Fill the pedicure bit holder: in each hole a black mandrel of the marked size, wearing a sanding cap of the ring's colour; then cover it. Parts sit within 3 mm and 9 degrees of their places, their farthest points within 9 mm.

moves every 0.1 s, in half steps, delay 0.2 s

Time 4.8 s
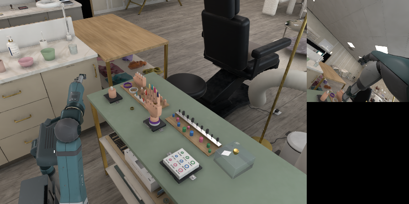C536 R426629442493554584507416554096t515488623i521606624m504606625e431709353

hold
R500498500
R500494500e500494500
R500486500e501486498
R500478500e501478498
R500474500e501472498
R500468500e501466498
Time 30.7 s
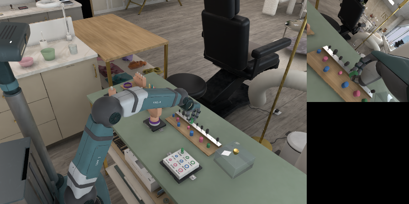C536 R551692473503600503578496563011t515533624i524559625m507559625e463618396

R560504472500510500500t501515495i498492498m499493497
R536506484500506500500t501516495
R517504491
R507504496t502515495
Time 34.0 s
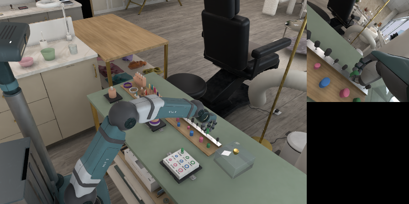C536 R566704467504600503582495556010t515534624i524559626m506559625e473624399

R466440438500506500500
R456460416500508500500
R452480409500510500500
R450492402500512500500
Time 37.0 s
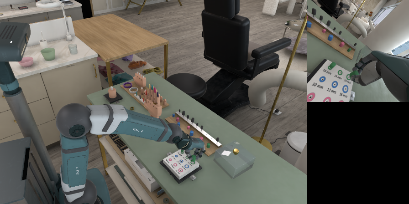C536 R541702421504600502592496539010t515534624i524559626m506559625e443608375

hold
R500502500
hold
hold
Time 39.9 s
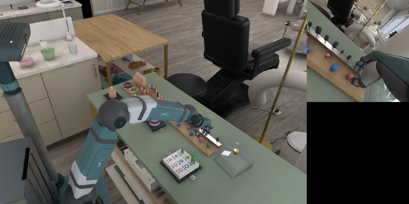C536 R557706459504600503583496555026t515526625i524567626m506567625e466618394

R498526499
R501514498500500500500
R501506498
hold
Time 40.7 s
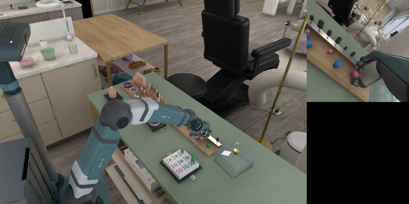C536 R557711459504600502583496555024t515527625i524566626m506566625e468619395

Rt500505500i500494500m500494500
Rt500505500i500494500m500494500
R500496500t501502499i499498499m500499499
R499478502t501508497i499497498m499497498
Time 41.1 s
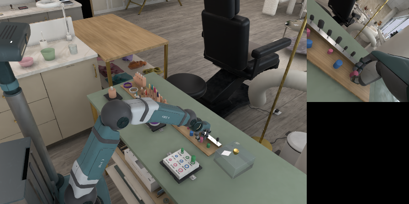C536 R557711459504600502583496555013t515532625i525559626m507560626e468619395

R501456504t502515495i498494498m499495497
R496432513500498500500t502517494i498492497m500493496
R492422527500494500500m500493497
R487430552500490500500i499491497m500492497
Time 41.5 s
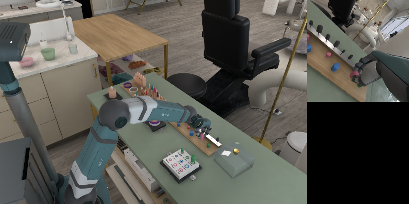C536 R557703460504600502583496556011t515534624i524559626m506560625e466618394

R482450576499488502500t501515495
R479474592499486502500
R476490595500484500500
R477500583500486500500
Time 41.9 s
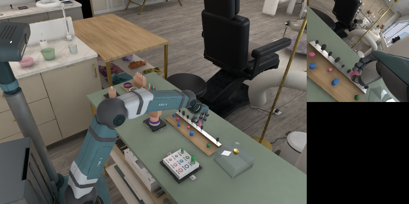C536 R554692474503600502578496563010t515534624i525559626m507560625e465619398

R483502566500490500500
R489504543502494501500
R493504523502496499500
R497504510
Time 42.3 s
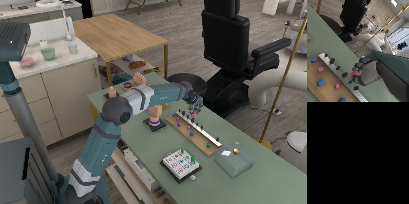C536 R550692488502600502573497569010t515534624i525559626m507560625e467623404

R497504503
hold
hold
hold
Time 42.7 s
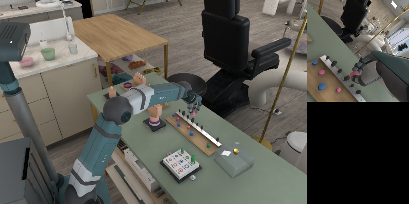C536 R550693489503600503572496569010t515534624i525559626m507560625e467623405

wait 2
R502514501
R504528501502500499500
R504528501
R500518500
R500510500
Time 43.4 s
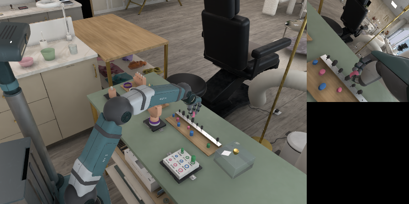C536 R550696489504600504572495569010t515534624i525559626m507560625e468624405

R500510500
R499510498
R499510498
R498512499
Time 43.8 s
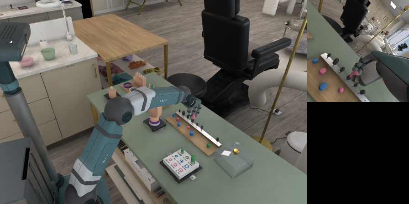C536 R550699489504600504572495569010t515534624i525559626m507560625e468624406

R500518500
R498520499
R498522499
R500526500
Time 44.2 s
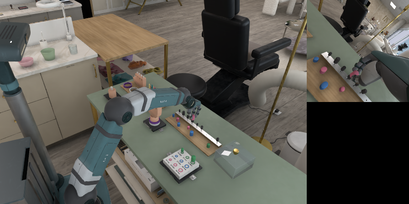C536 R550701489504600504572494569010t515534624i525559625m507560625e469624406

R500528500
R500528500
R500526500t503515495m499492496
R500522500
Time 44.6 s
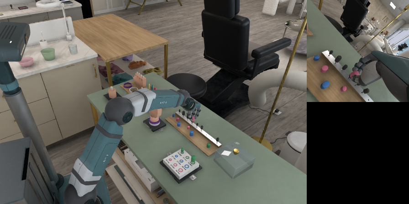C536 R550703489504600504572494569010t514534624i525558625m507560625e469625406

hold
hold
hold
R501484498
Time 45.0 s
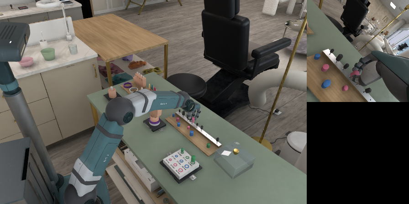C536 R550705489504600504572494569010t515534624i525558625m506560624e469625407

R498456493
R491432472500502500500
R483428445500504500500
R476444420500508500500t501510498i498494498m500495499
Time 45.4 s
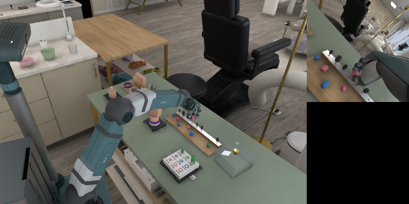C536 R550699488504600504572495569010t516534624i525558625m506560624e467623404

R472464404500510500500t501511497
R470480397500510500500t501513496i498493497m500494498
R471490395500512500500t501515495i498492497m500493497
R471496395498512501500t501516495
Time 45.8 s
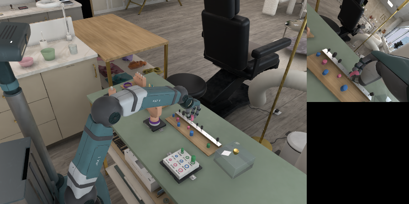C536 R544689471505600504576494564011t515533624i524558625m506560625e456613391

R471498393498514501500
R470500391498514501500
R469500393499516502500
R471500393500516500500
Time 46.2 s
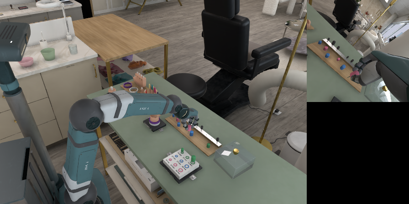C536 R538688450505600504582494557010t515534624i524558625m506560625e444608379

R472502391498518499500
R470504391498518501500
R471508393498520501500
R477516408498518501500
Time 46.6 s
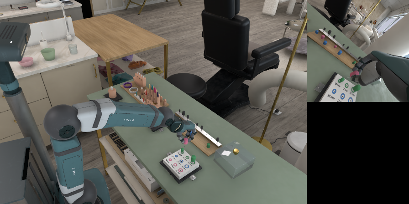C536 R531688428506600503588493547010t515534624i524558625m506560625e430607370

R483522424500516500500
R489522451500510500500
R495518474
R501512488498502501500
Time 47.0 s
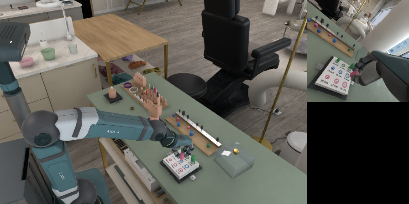C536 R526692411506600503593493536010t515534624i524558625m506560625e421608366

R502508494
hold
hold
hold
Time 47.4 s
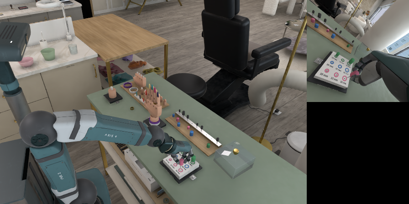C536 R526694409505600502594494535010t515534624i524558625m506560625e421608367

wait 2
R500510506495492496500
R503520511492486493500
R502522509493488496500
R501516502
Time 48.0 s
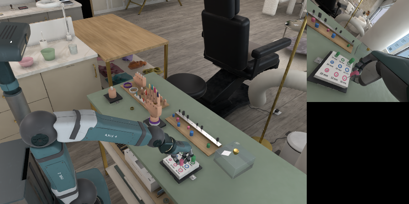C536 R526696410507600500592494538010t515534624i524558625m506560625e423608367

R500512500
R500514500
R500516500
R500516500t500515495
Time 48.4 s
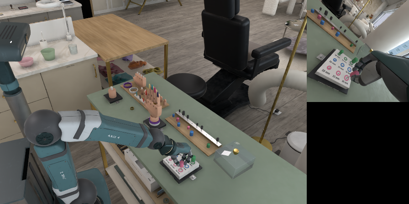C536 R526699410508600498591494542010t515534624i524558625m506560625e425607368

R499514502
R499512502
R500510500
R500506500
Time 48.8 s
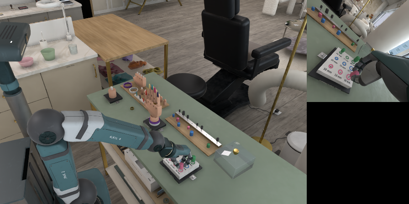C536 R526702411508600498591494542010t514534624i524558625m506560625e426607368

R500504500
hold
hold
R500500500t501511496i498494498m500494497
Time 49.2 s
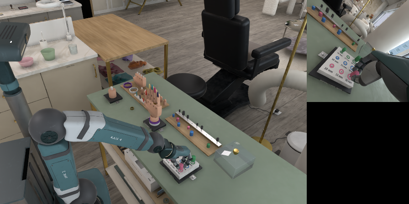C536 R526703411508600498591493542010t514534624i524558625m506560625e427607369

Rt500504499i499498499m500498499
R500500500t500499500i500501500m500501500
R499496502t500497500i500503500m500503500
R504478514500498500500t500495500i500505500m500505500
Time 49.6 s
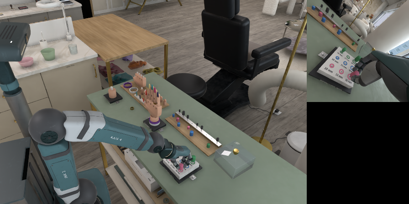C536 R526703411508600498591494542012t514533624i524559625m506561625e427607369

R512462531500494500500t501494500i500508500m500507500
R523466563502488501500m500504500
R532484595501484502500i500503500
R540496612501484502500t501500500
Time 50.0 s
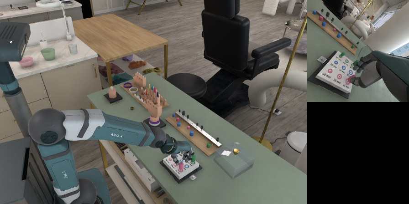C536 R529697417508600499589493546026t514526624i524567625m506568625e429607369

R539500614503484503500
R537500615504486501500
R536502617504486501500
R536506617502488501500
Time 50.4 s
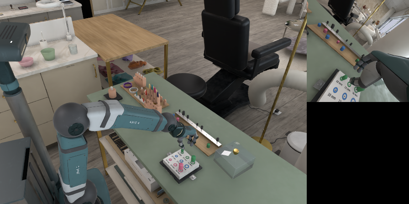C536 R537697440505600500583495555026t515526624i524567625m506568625e444608378

R537512613501488502500
R534522604502490501500
R528532588502492501500
R516530557
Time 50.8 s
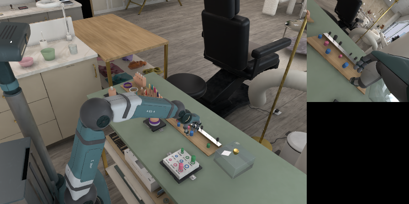C536 R545699462503600501578497562026t515526624i524567625m506568625e458614391

R506524529
R501514511
R501508502
R500504500
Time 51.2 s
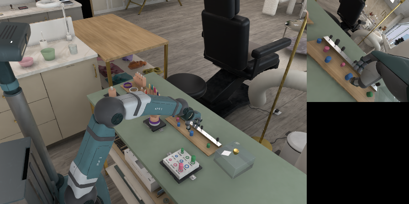C536 R547704470503600502577496564026t515526624i524567625m506568625e463618396

hold
hold
hold
R498514499
R498526499500500500500
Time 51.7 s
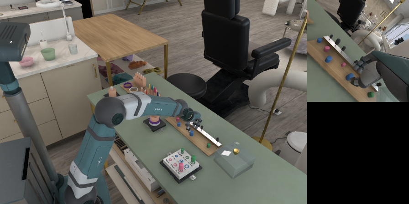C536 R547705470503600502577496564026t515526624i524567625m506568625e463618396

R498530499
R500524500
R500514500
R500506500
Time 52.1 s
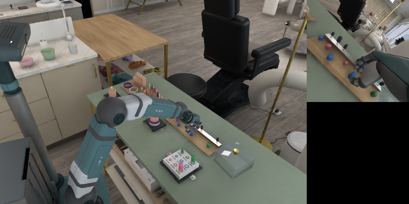C536 R547710470503600502577496564026t515526624i524567625m506568625e464619398

hold
hold
R500502500t500505500i500495500m500495500
hold
Rt500505500i500495500m500495500
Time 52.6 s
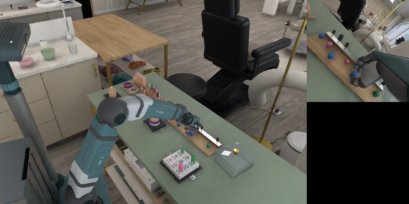C536 R547711470503600502577496564026t515527624i524567625m506568625e465619398

Rt500504500i500495500m500495500
Rt500504500i500495500m500495500
R500496500t500499500i500495500m500498500
R500476500t500504499i499499499m500499499
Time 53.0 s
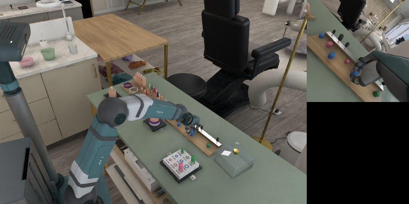C536 R547711470503600502577496564014t515532625i524560626m506561626e465619398

R501452504t501511497i499497499m500497498
R505430518499498502500t501516495i499496498m500495497
R510418538499496502500t501511496m500495498
R510430565499492502500t501511497i499494498m500494498
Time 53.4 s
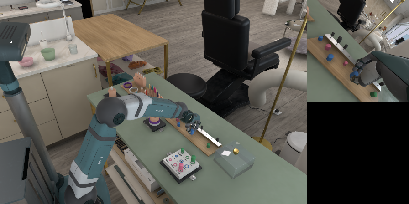C536 R547705471503600503577496564012t515533624i524560626m506561625e463618397

R504450587499490502500
R489476599500486500500
R476492601500484500500
R464500585500486500500t501513496i498493498m499493497
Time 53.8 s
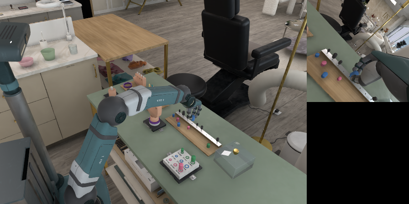C536 R548692485502600502573498568011t516534624i524559625m506560625e466622404

R461502568500488500500t501514495
R469504543500492500500
R480504525m500493497
R490506512500498500500
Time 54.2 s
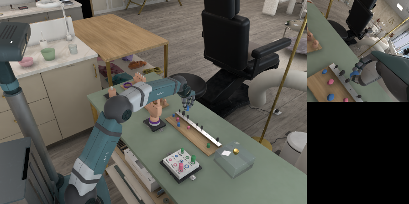C536 R541692502501600501566498575011t516534624i524559626m506560625e467627411

R496504505
hold
hold
hold
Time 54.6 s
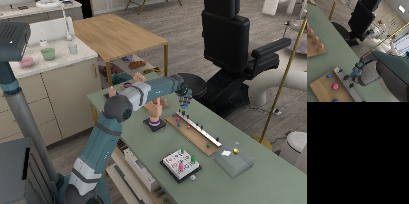C536 R540693504501600501565498576011t516534624i524559626m506560625e467627412

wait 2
R498514501502500499500
R496528505505500497500
R497528503t500515495i499492497m500492497
R499518502
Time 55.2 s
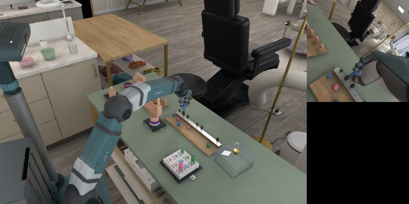C536 R539695504502600503565496576011t516534624i524559626m506560625e466627412

R501512498
R501510498
R501510498
R501510496
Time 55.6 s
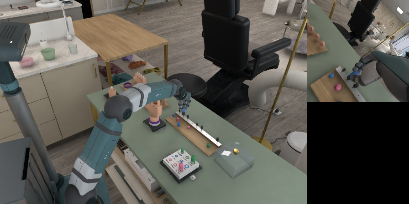C536 R539699504502600503565496576010t515534624i524559625m506560625e467627412

R499514496500502500500
R499518496
R501520498
R500522500
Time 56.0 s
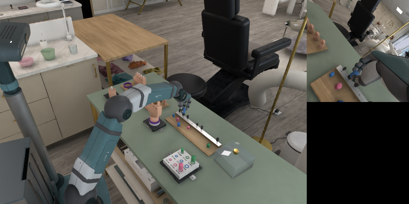C536 R539700504503600504565495576010t515534624i524558625m506560625e467627412

R500526500
R500528500
R500530500
R500530500
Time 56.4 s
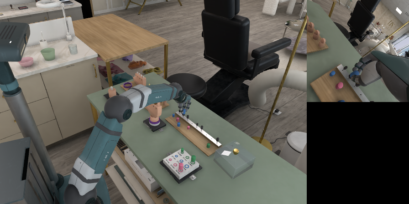C536 R540703504503600504565495576010t515534624i524558625m506560625e467628413

R498524499
hold
hold
hold
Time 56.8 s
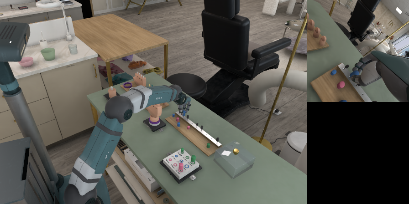C536 R539705504503600504565495576010t515534624i524558625m506560625e467628413

R500488500
R503458497t502514496
R518432489500504500500
R532424470500508500500
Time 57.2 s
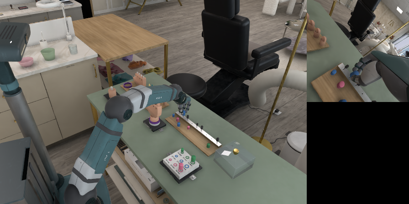C536 R540701504502600503565496576010t515534624i524558625m506560625e467627412

R533450439500512500500
R526478412500514500500
R510492395500514500500
R501498390500514500500
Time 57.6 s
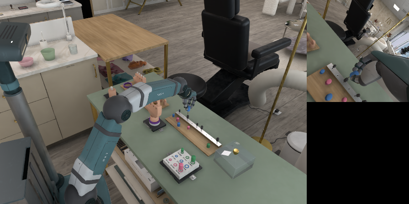C536 R545691492503600504571495571010t515534624i524558625m506560625e466623405

R496500388498514499500
R491500389498514501500
R487500390498514501500
R484500391500514500500
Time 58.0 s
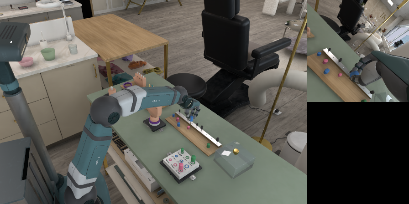C536 R545690470503600504577495563010t515534624i524558625m506560625e458615393

R484500391500514500500
R482500390498516501500
R482500392498516501500
R480500392499518502500
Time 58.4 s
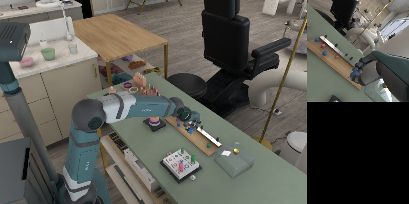C536 R541690448504600503584495554010t515534624i524558625m506560625e447609381

R479500389500518500500
R480502392498518499500
R480506404498518501500
R486510421499516502500
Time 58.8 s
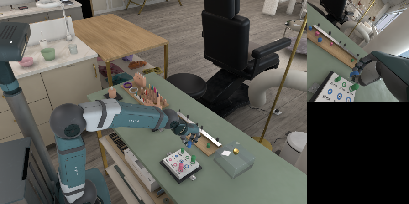C536 R536691426504600503590495543010t515534624i524558625m506560625e435607372

R493514448498510501500
R496514472
R500510487500502500500
R502504494500502500500
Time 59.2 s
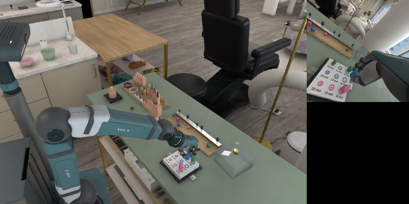C536 R533693415504600502593496536010t515534624i524558625m506560625e430607370

hold
hold
hold
hold
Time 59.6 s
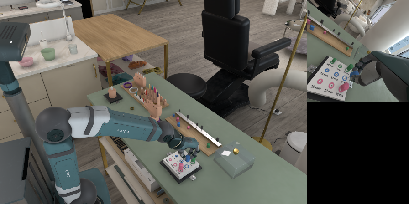C536 R533694414504600502593496535010t515534624i524558625m506560625e430607370

R500502500
hold
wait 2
R501508504498498499500
R502516509498496499500
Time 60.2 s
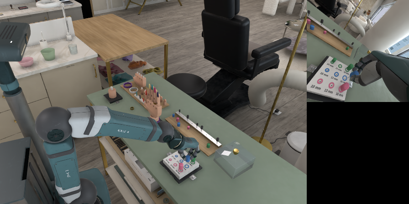C536 R533694414504600502593496536010t515534624i524558625m506560625e431607370

R502520507
R499516502
R500514500
R500514500
